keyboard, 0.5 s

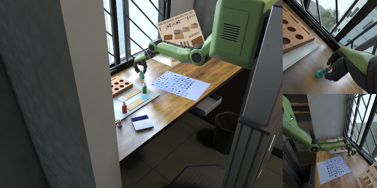R -16 769 1373, 4 100 6, -83 0 55, 24, tips 15 27 124, 24 66 125, 7 66 125, -10 40 66. Base. Camera 1552, -1 57 82, 100 2 0

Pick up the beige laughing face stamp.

> x17 thumb 0 6 0 index 0 -9 0 middle 0 -9 0
